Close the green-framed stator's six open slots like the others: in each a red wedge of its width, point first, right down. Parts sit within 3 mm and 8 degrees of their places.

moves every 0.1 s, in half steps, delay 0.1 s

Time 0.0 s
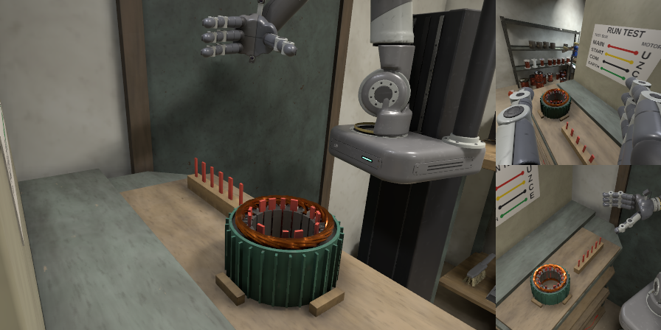C519 R500495442487516402401489511152t500408676i530590678m500590678r470590678e579426474

hold
Ri500503499r500503499
Ri500513494r500513494
Ri500520490r500520490
Ri500528483r500528483
Ri500521485r500521485
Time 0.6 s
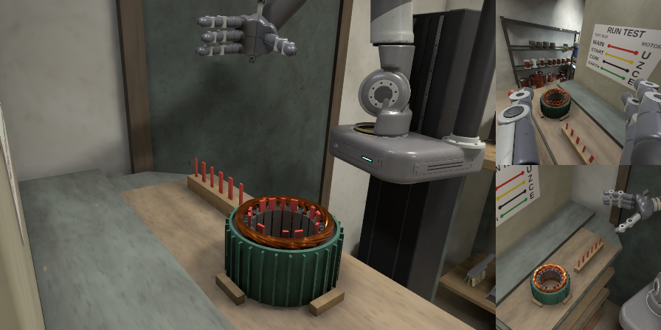C519 R500496442487516402401489511152t500408676i530606671m500590678r470606671e579426474

Ri500511491r500511491
Ri500505496r500505496
Ri500503497r500503497
Rt500501500i500507494m500499500r500507494
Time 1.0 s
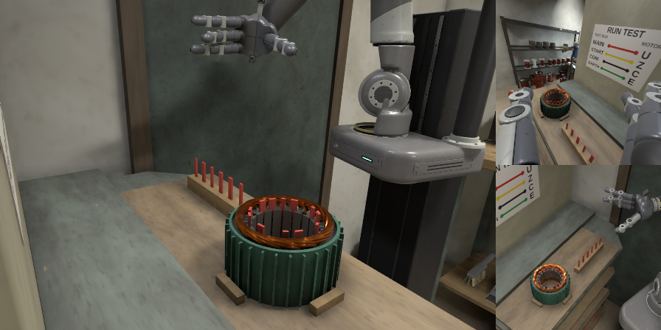C519 R500496442487516402401489511152t500407676i530619662m500590678r470619662e579426474

R499506495502500501500t500509500m500491500
R499514486503500502500t500512500m500488500
R501522475514500504500t500511499m500489499
R500526469525498508500t500509499m500490499
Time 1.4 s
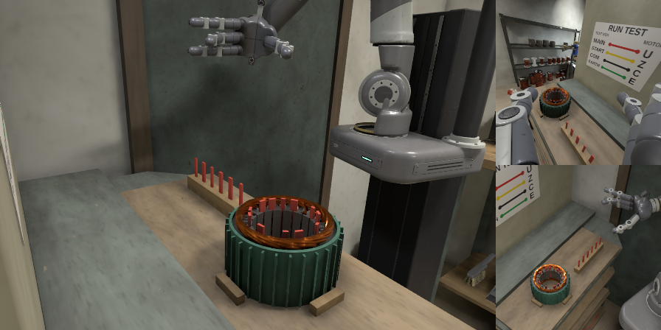C519 R500499439487520403401487510136t500419676i530625657m500578678r470625657e581425473

R501524468531498511500t500507500m500489500
R500526469533498511500t500507500m500488500
R499524471535496512500t500507500m500488500
R499524471535496512500t500507500m500488500
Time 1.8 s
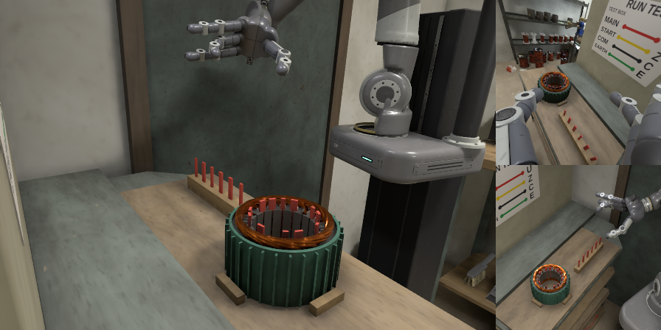C519 R500504433488539409402478504117t500426676i530625657m500566678r470625657e587425470

R499526471533496511500t500508500m500488500
R500526472533494511500t500508499m500490500
R499526474534494509500t500509500m500495500
R499528474534494509500t500509500m500497500
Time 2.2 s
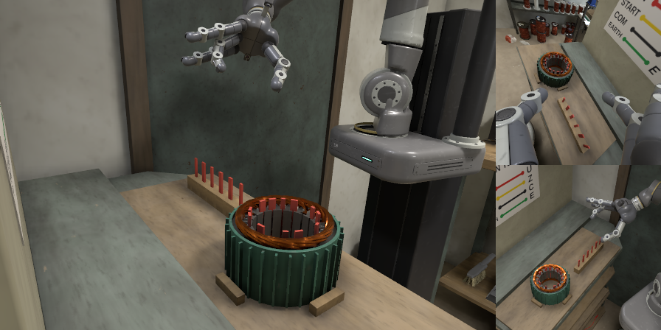C519 R499512426488563423405471491093t500436676i530625657m500552678r470625657e596425466

R499528474534492509500t500510500m500498500
R499528474534490509500t500510500
R499530474534490506500t500505500i500498501m500487499r500498501
R499530474534490506500t500500499i500499500m500499500r500499500
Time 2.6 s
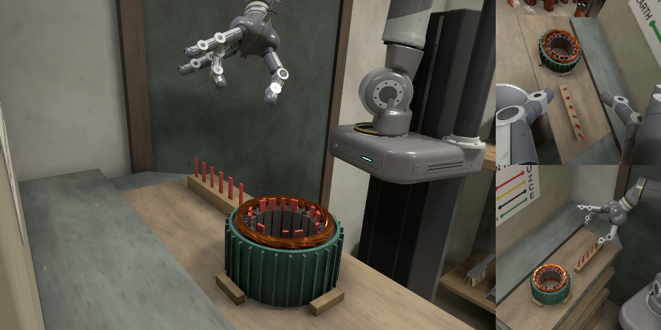C519 R499519421489580441408470476079t500446676i530624658m500548678r470624658e598425464

R499530474534490506500t500504500m500496500
R501532475534488506500t500502500i500502499m500506501r500502499
R500534477533488503500m500504500
R497534477533488503500
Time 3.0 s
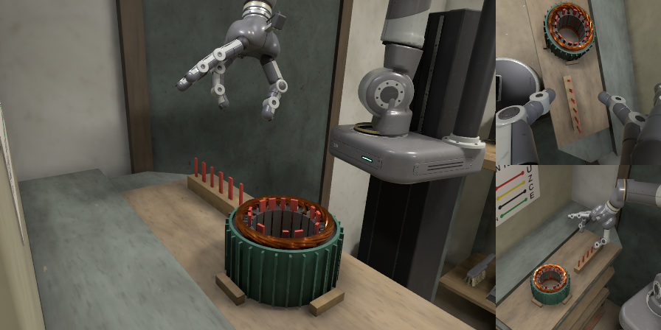C519 R499525416490591459411474463077t500447676i530625657m500547678r470625657e596425464

R498534480533488503500
R501536479532486501500
R501540479533486499500
R498544480531488500500
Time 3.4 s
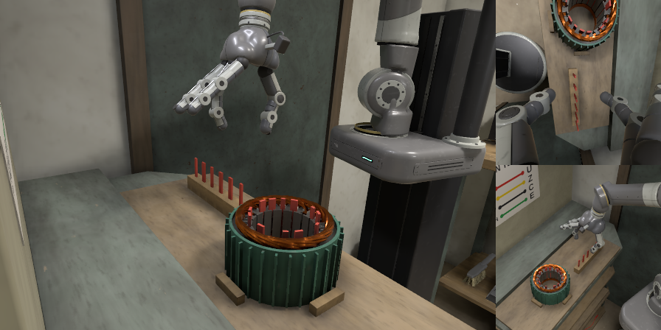C519 R499534412493598482416484449079t500447676i530625657m500550678r470625657e587425464

R499550483522490502500
R500556488512494500500
R501550494
R502538497
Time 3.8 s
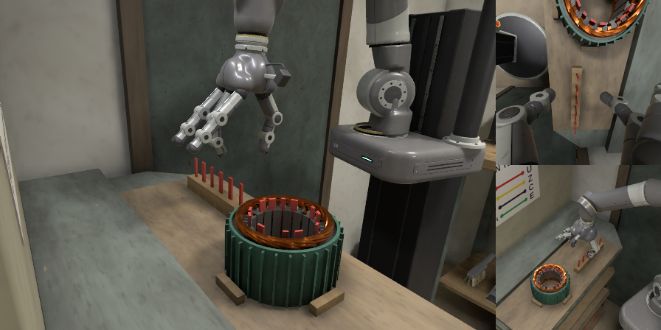C519 R498545409494600496419493442079t500447676i530625657m500550678r470625657e572427464

R503520499
R500506500
hold
hold
Rt500501500m500499500
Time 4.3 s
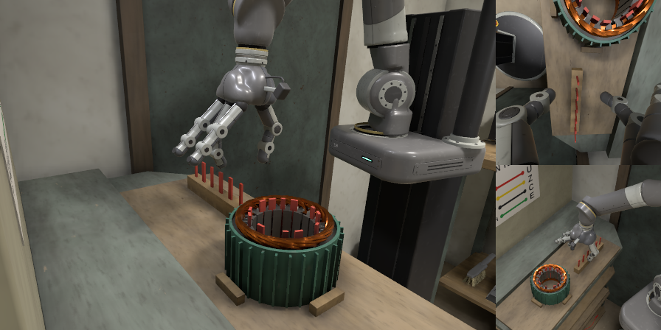C519 R499549409494600495419492442079t500447676i530625657m500550678r470625657e568427464

R500504500t500505500m500495500
R498508499
R499510497t500505500m500495500
R499510497t500505500m500495500
R501510498t500505500m500495500
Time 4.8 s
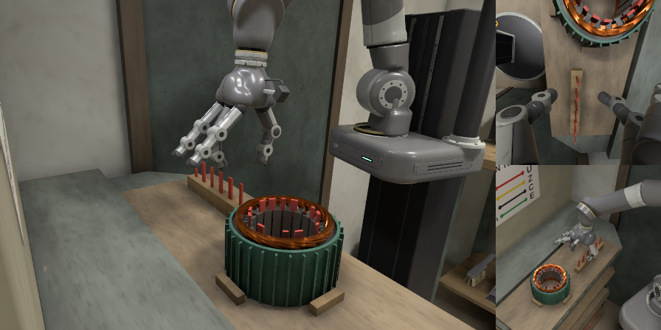C519 R498551409494600495419492442070t500452676i530625657m500545678r470625657e567428464

R501510498t500505500m500495500
R498510499t500505500m500495500
R498510499t500505500m500495500
R498510499t500505500m500495500e488502504
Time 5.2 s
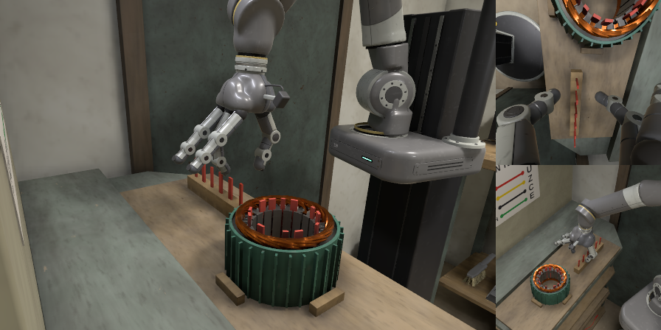C519 R498553408494600495419492442059t500457676i530625657m500539678r470625657e565428464

R501510498t500505500m500495500e488502504
R501510498t500505500m500495500e492502502
R501510498t500505500m500495500
R498510499t500506500m500495500
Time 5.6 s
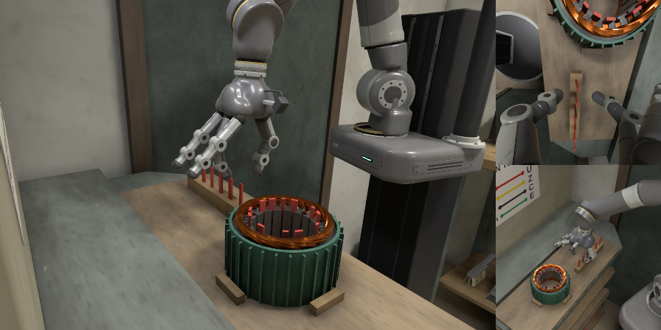C519 R498555408494600495419492442047t500462676i530625657m500533678r470625657e562429464

R498510499t500506500m500495500
R498510499t500506500m500495500
R501510498t500506500m500495500
R501510498t500506500m500495500
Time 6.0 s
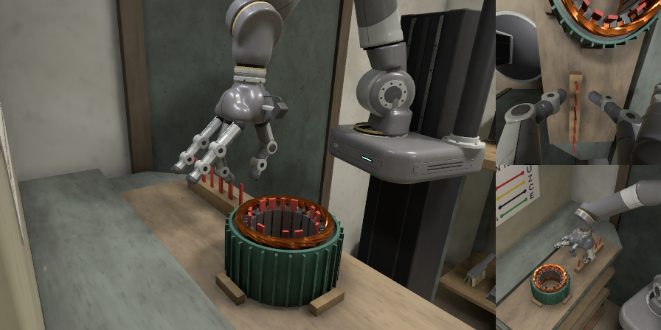C519 R498558408494600495419492442036t500468676i530625657m500528678r470625657e561429464

R500510500t500506500m500495500
R500510500t500506500m500495500
R500510500t500505500m500495500
R500510500t500505500m500495500
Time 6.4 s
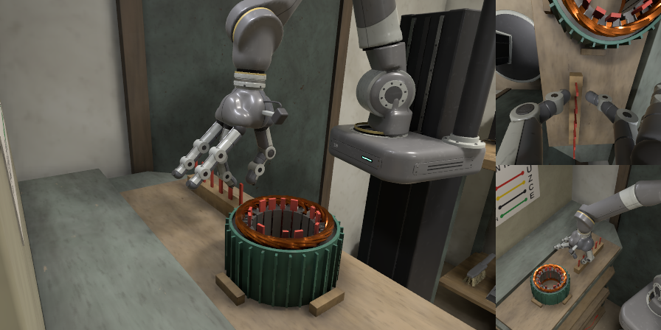C519 R498560407494600495419492442022t500476676i530625657m500521678r470625657e559430464

R500510500t500505500m500495500
R499510502t500505500m500495500
R499508502t500505500m500495500
R500504500t500505500m500495500
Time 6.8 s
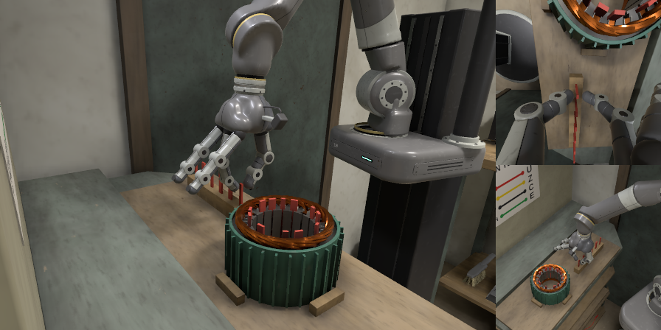C519 R498562408494600495419492442011t500481676i530625657m500515678r470625657e557431464

Rt500505500m500495500
Rt500505500m500495500
Rt500505500m500495500
Rt500502499m500497499
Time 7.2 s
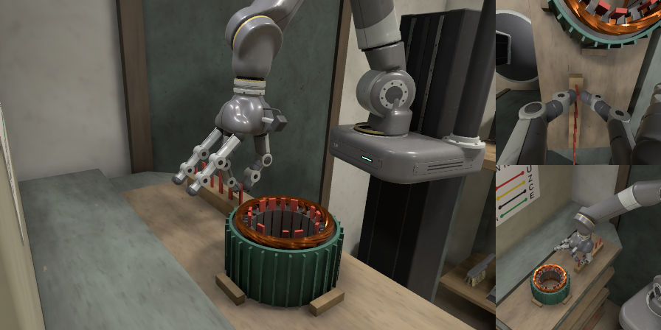C519 R498563407494600495419492442002t500486676i530625657m500511678r470625657e557431464

Rt500505498i500498502m500492496r500498502
Rt500508496i500494506m500486493r500494506
Rt500509496i500492507m500485493r500492507
Rt500510495i500492506r500492506
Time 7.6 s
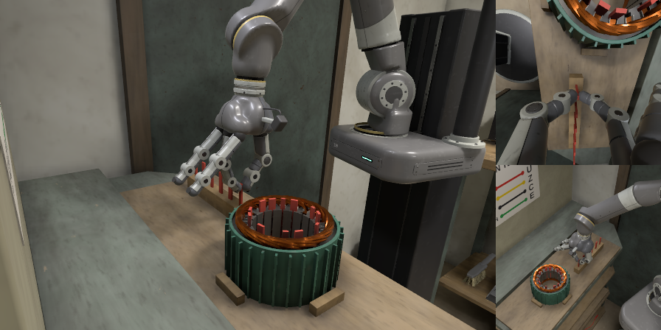C519 R498563407494600495419492442000t500487676i530621660m500509678r470621660e557431464

Rt500510496i500492506r500492506
R500498500i500492506r500492506
R500488500i500492505m500485493r500492505
R500472500t500509496i500492505r500492505
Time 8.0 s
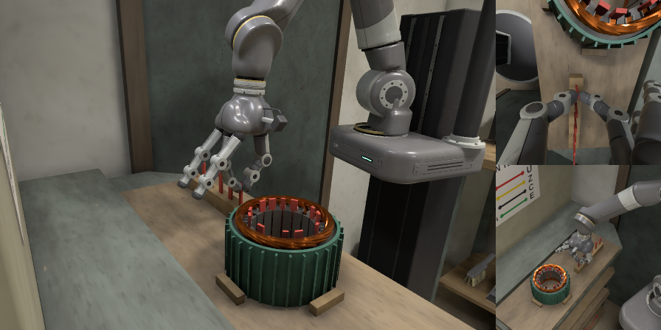C519 R498563407494600495419492442000t500488676i530612667m500509678r470612667e557431464

R500450500
R500436500i500494503r500494503
R500430496500502500500
R502434489i500495503r500495503
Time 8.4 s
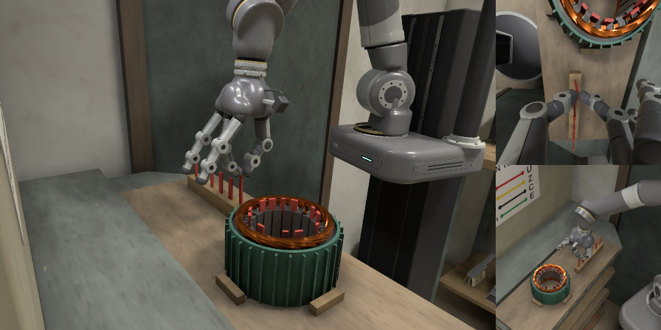C519 R498551407493600495419492442000t500488676i530603673m500509678r470603673e567427464

R502440480500504500500i500495502r500495502
R502450473501506498500
R503460464501506498500
R503470455500506500500i500497501r500497501
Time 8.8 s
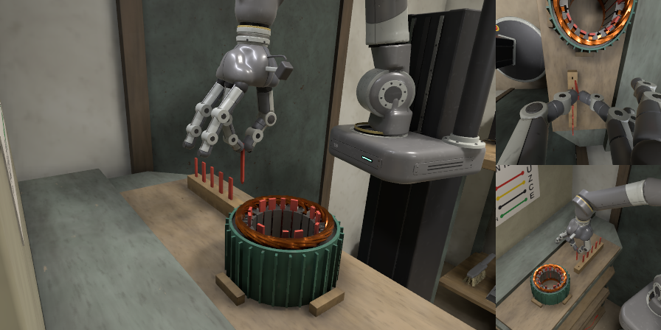C519 R499538402493600495417492445000t500488676i530597675m500509678r470597675e571427463

R505480445500506500500
R507486434500506500500
R507494422500508500500
R509500415500508500500
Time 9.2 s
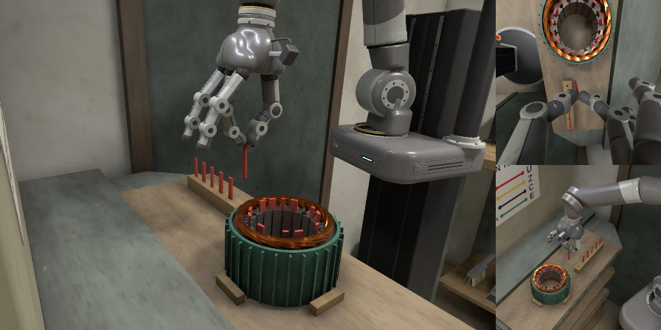C519 R500534389493600496414492450000t500488676i530595676m500509678r470595676e564429460

R511504408500508500500
R509504407500508500500e443526463
R509502419499508502500e453524465
R506502436
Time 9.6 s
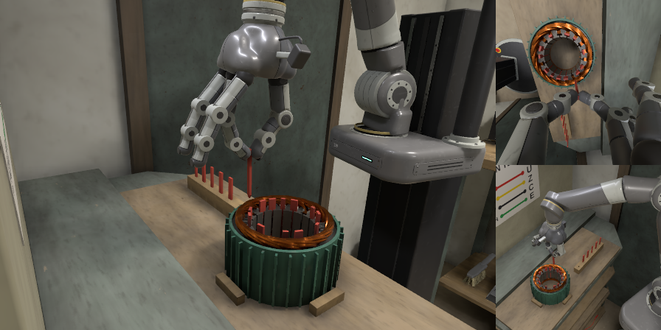C519 R502534369493600497411493455000t500488676i530594676m500509678r470594676e552434452

R506500455497502501500
R502500469
R501500487
hold
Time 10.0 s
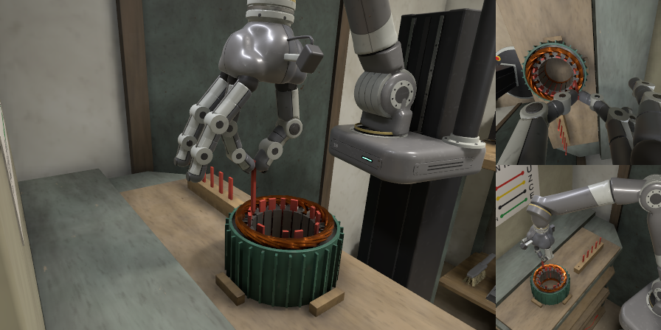C519 R503535360493600497410492457000t500488676i530594676m500509678r470594676e548437447

hold
hold
R502508501499500502500
R503516502498500503500
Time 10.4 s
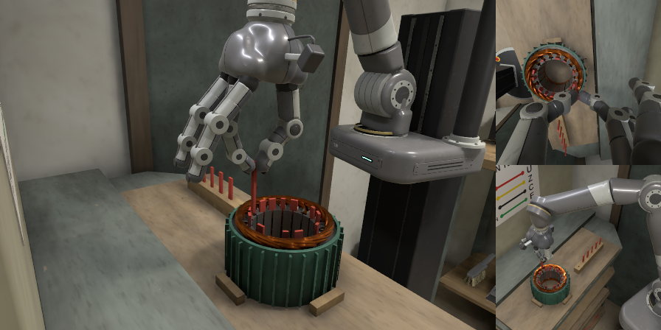C519 R503535360493600496410492457000t500488676i530594676m500509678r470594676e549436448

R503520502498498503500
R501522503
R501522503499500502500
R500518500
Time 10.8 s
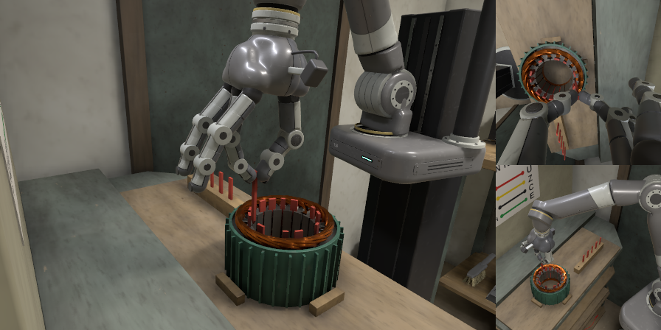C519 R503540360491599495411490457000t500488676i530594676m500509678r470594676e549436448

R500512500
R500510500
R500508500
R500506500
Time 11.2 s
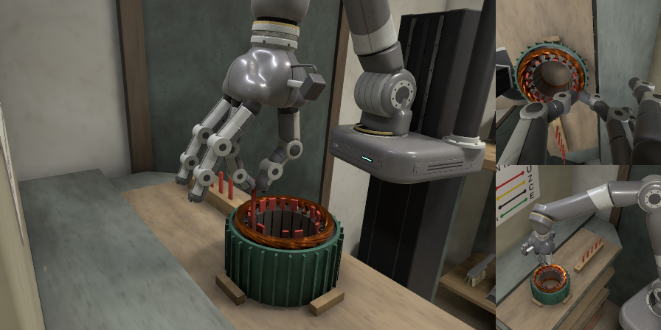C519 R503542360490599495411489457000t500488676i530594676m500509678r470594676e548437447

hold
hold
hold
R500510500
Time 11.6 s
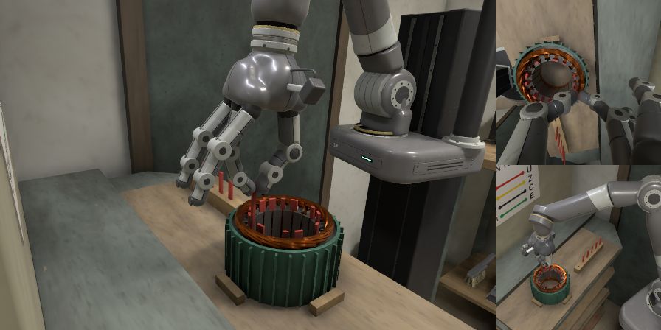C519 R503543360490599495411489457000t500488676i530594676m500509678r470594676e548437447

R500522500
R500532500
R502536501
R502532501
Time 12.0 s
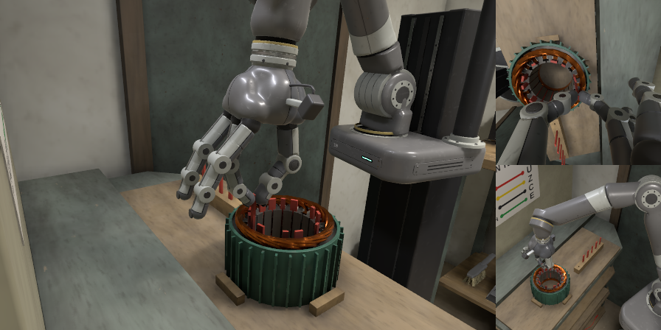C519 R503549360490599495411489457000t500488676i530594676m500509678r470594676e546438446

R500524500
R500516500
R499510502
hold
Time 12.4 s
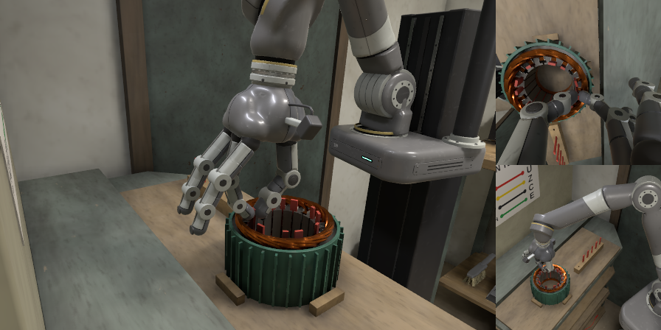C519 R503554360490599495411489457000t500488676i530594676m500509678r470594676e544439445

R500500500
hold
hold
R500498500t500507497m500489495
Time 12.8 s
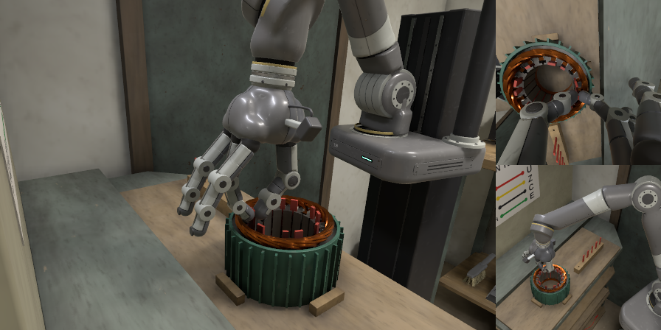C519 R503554360490599495411489457000t500488676i530594676m500509678r470594676e544439445

R500496500t500502499m500496498
Rt500499500m500501500
Rt500498500m500502500
R499498502t500497500m500503500
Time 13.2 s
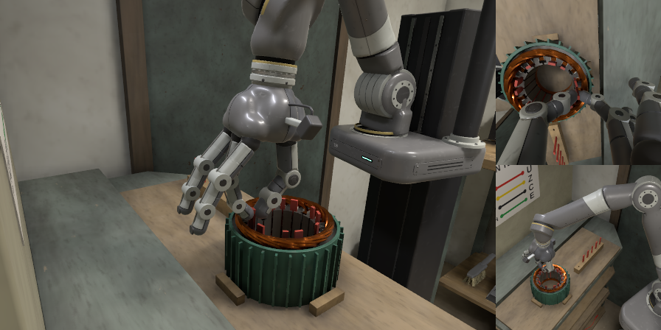C519 R503553360490599495411489457002t500486676i530594676m500512678r470594676e544439445

R499496502t500496500m500504500
R502490501t500493500i500514493m500506500r500514493
R503486499t500495500i500517491r500517491
R506484501i500517490r500517490
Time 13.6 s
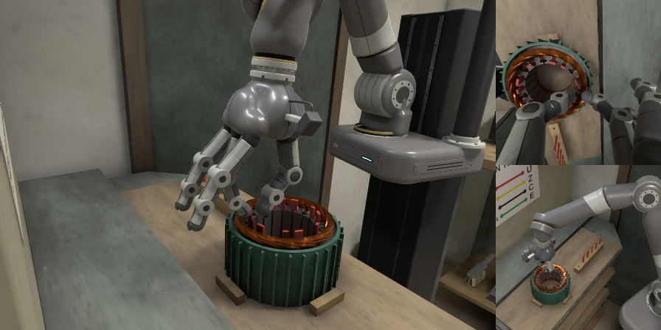C519 R503551360490599495411489457013t500480676i530605671m500517678r470605671e545439445

R510486506i500516489r500516489
R515494509i500513490m500501500r500513490
R517502510i500510492r500510492
R513514505
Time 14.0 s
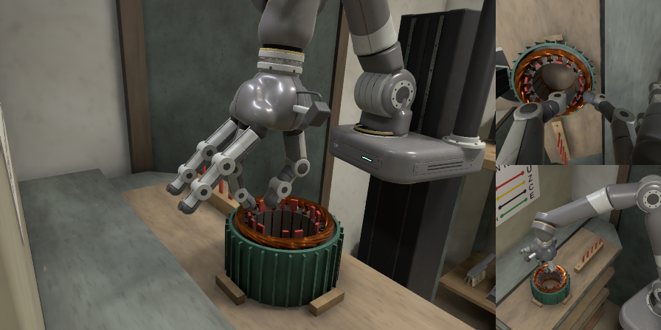C519 R507550362490599495411489457016t500479676i530622659m500518678r470622659e548437447

R507524504
R502522501
R500514500
R502506501
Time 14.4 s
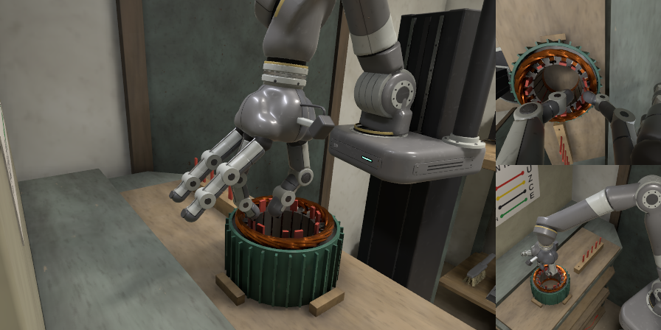C519 R507554362490599495411489457015t500479676i530624657m500518678r470624657e547437446

R502504501
hold
hold
R501492503t500495500m500506501
R500480504m500507501
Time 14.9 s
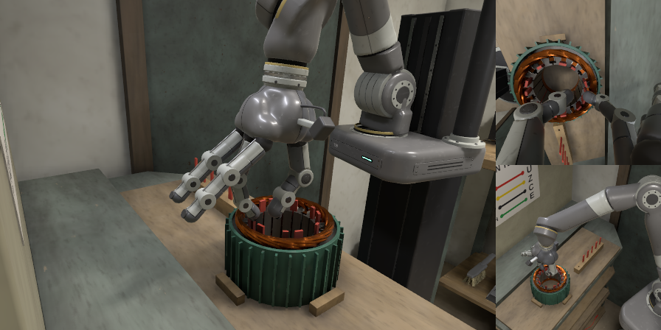C519 R507553363490599495411489457018t500479676i530624657m500519678r470624657e548437446

R495468516t500496500m500504500
R491466530
R486476547501498498500
R481490563501494498500e517486538
